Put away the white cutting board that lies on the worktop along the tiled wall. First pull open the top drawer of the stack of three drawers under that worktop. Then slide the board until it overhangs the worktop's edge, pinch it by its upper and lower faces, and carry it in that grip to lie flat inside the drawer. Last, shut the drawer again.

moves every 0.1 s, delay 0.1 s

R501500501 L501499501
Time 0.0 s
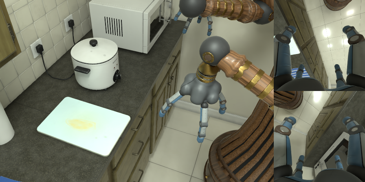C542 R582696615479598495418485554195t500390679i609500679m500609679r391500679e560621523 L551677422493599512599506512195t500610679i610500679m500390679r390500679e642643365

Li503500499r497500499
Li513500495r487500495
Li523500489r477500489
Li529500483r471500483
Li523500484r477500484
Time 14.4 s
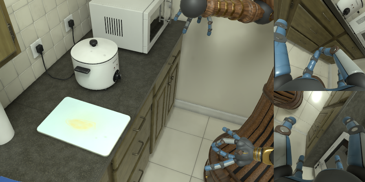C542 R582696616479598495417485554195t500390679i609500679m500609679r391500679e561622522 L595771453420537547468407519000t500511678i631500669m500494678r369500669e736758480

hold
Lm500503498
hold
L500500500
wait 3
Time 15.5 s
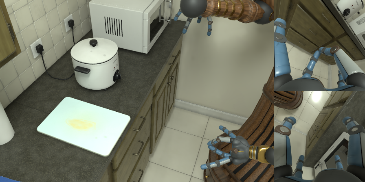C542 R582696616479598495418485554195t500390679i609500679m500609679r391500679e561622522 L587770456419537546468407518007t500516678i637500665m500489678r363500665e732760477

L455493519501497501500i509500493
L454492520500497501500
L454493520500496501500
L454493519500496501500m499500500
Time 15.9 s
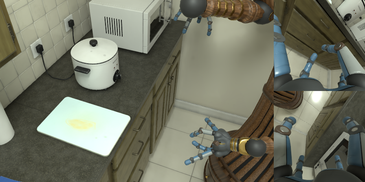C542 R582696616479598495417485554195t500390679i609500679m500609679r391500679e561622522 L566767465417536543468407516030t500524679i646500657m500475679r354500657e720763471

L455493519500497502500t500499500m500501500
L455493519500497502500
L454493519500496501500
L454493519501496501500
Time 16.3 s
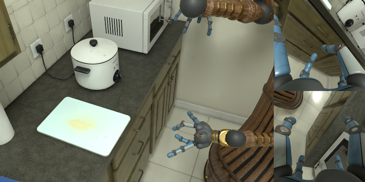C542 R582696616479598495418485554195t500390679i609500679m500609679r391500679e561622522 L545765473415534539469406514028t500524679i646500658m500476679r354500657e705765463

L455494519501497501500
L458497518500497501500
L463501515
L468505514500499501500
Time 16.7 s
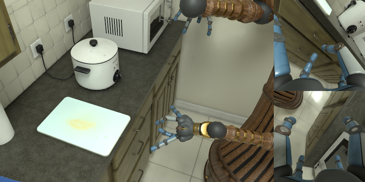C542 R582696616479598495417485554195t500390679i609500679m500609679r391500679e561621523 L526764481413533537469406512028t500523679i646500658m500476679r354500657e689764456

L471508511
L473509511
L477508509
L481507508
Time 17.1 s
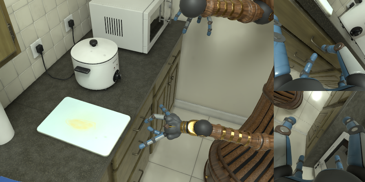C542 R582696616479598495418485554195t500390679i609500679m500609679r391500679e561621523 L514768486413533536470405512028t500523679i646500658m500476679r354500657e678762453

L484506506
L486505505
L490503504
L494502502
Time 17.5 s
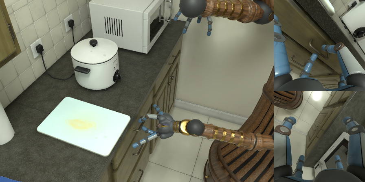C542 R582696616479598495418485554195t500390679i609500679m500609679r391500679e561621523 L507771489413533536470405512028t500523679i646500658m500476679r354500657e672760452

L498500501
L500500500
hold
hold
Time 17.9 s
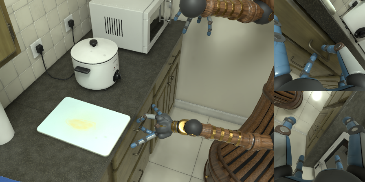C542 R582696616479598495418485554195t500390679i609500679m500609679r391500679e561621523 L506771489413533536470405512028t500523679i646500658m500476679r354500657e671760452

Lt500498500m500502500
Lt500496500m500505500
Lt500496500
Lt500496500m500505500
Lt500496500m500505500
Lt500496500m500505500
